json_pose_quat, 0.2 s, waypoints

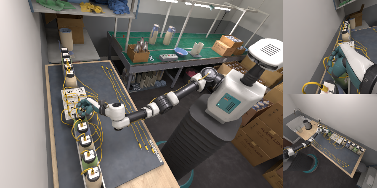R 696 -544 226, 79 -35 -51, -35 -93 9, 0, tips 18 38 105, 19 52 108, 7 45 63, -10 42 56, -22 42 51. Base. Camera 894 -71 870, -62 -39 -68, -67 71 21
{"arm": {"position": [0.696, -0.544, 0.226], "rotation": [0.126, 0.857, -0.135, 0.481], "gripper": 0.000, "thumb": [0.018, 0.038, 0.105], "index": [0.019, 0.052, 0.108], "middle": [0.007, 0.045, 0.063], "ring": [-0.010, 0.042, 0.056], "little": [-0.022, 0.042, 0.051]}, "base": [0.000, 0.000, 0.000]}

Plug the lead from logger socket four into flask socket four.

{"arm": {"position": [0.696, -0.543, 0.231], "rotation": [0.129, 0.858, -0.133, 0.480], "thumb": [0.020, 0.053, 0.096], "index": [0.023, 0.037, 0.097], "middle": [0.007, 0.045, 0.064]}}
